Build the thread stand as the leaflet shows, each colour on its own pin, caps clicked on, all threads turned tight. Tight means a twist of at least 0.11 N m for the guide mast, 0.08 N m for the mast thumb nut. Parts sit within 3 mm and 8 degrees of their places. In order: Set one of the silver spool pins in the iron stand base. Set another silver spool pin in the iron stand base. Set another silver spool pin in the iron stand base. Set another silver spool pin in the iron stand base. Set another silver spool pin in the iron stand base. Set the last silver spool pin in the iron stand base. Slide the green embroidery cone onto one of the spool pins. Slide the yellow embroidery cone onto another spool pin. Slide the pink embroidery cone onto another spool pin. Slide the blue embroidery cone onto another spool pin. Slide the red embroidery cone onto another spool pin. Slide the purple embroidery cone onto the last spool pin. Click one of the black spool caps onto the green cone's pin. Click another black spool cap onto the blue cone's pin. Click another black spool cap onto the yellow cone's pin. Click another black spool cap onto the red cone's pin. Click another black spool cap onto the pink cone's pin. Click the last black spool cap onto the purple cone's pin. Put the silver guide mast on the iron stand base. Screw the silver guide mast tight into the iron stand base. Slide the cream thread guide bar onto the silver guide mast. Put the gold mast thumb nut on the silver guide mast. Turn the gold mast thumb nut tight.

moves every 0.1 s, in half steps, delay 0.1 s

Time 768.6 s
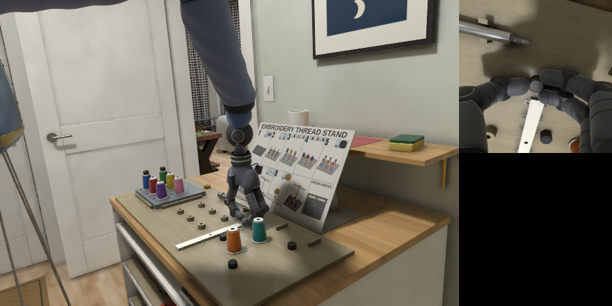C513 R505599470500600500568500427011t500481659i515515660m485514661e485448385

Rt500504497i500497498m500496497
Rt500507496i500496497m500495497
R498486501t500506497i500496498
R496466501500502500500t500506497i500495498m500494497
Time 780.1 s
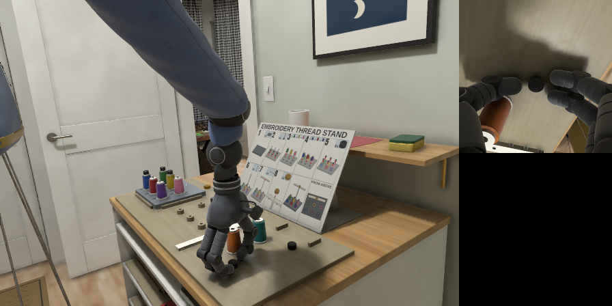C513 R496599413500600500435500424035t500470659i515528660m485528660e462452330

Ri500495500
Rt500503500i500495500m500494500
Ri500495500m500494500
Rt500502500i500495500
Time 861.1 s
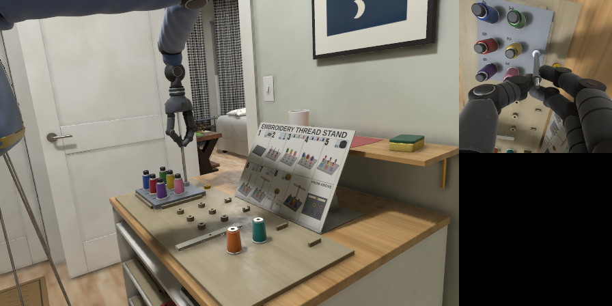C513 R450550554500600500576500565000t500491676i515514678m485501674e481436455

hold
R496494501t500512495i500486495m500495498e498488501
Rt500502499i500497499m500499499e497480503
R496492501t500499500i500501500m500501500
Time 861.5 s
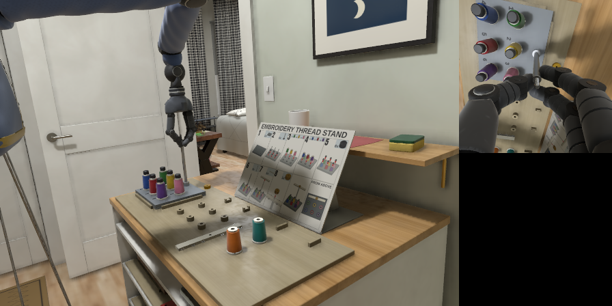C513 R450550554501600500576500565000t500491676i515514678m485501674e481436455

Rt500498500i500502500m500503500
Rt500497499i500503499m500504500
Rt500493499i500505499m500509501
Rt500491500i500506500m500511503
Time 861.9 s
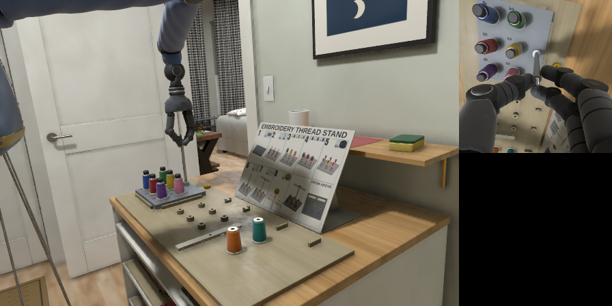C513 R450549554500600500576500565001t500487676i515517678m485504674e481433455

R498498501500494500500i500503500m500511503e498490501
R499498503500464500500t500497501i500499500m500508503e495470504
R500498504500432500500m500505501
R500496506500412500500m500503501e493470509
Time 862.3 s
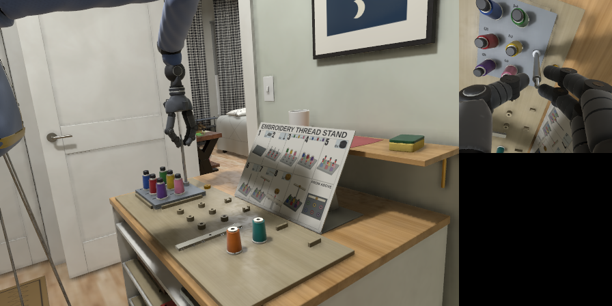C513 R450549554500600500564500577016t500480677i515520678m485516677e480431456

R500498506501404502500
R500498506501400502500e490468513
R498498507500398500500m500501500
R497498508500398500500
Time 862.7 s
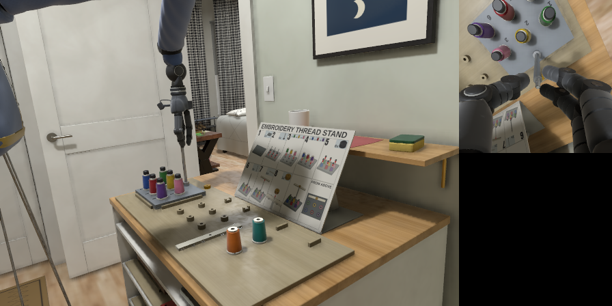C513 R451549555500600500500500600016t500480677i515519678m485518678e478424458

R497498508500404500500e490472513
R496498506501408502500
R493496505501406502500e493486509
R493496505500400500500e493486509
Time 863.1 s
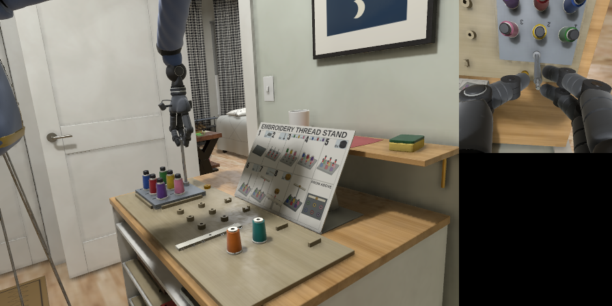C513 R451549557500600500436500577016t500480677i515519678m485518678e476417462

R491498506500396500500e487474516
R491498504500394500500e482464520
R489496504500392500500e483466517
R490496502501394502500e482466516
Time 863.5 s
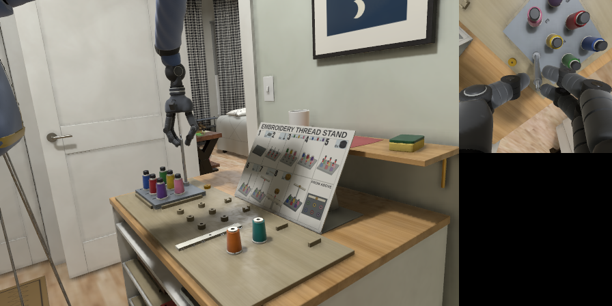C513 R449549557500600500401500512016t500480677i515519678m485518678e473411465

R491498499501394502500e481462516
R491498499503394501500e479462517
R491496499502392499500
R491496495500392500500
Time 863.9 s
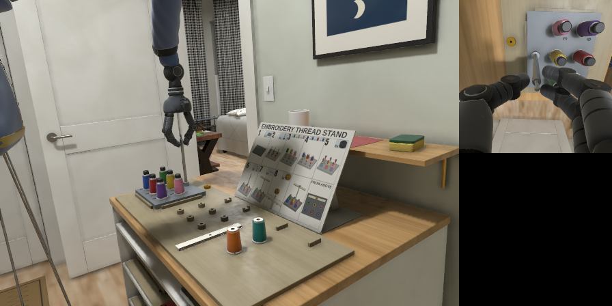C513 R448549557500600500421500439016t500480677i515519678m485518678e468403468

R493498494500394500500e477464518
R496498495501394502500e474460517
R496496495501394502500
R495496493501394502500
